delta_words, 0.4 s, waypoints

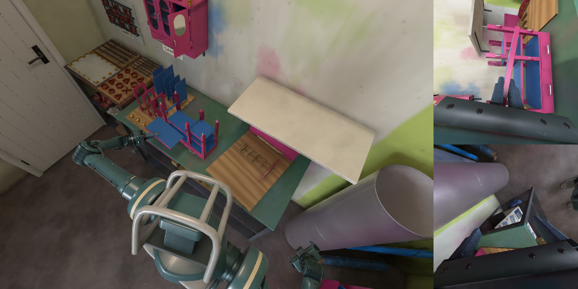R 437 1065 51, 24 91 34, -78 39 -50, 110. L -320 996 650, 92 15 35, -18 98 7, 10. Base. Camera 1234, 3 86 51, 100 -3 0

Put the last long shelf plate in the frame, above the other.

R right 0 L up 12 away 36 tipaway 5 cw 1 close 10 B500500500
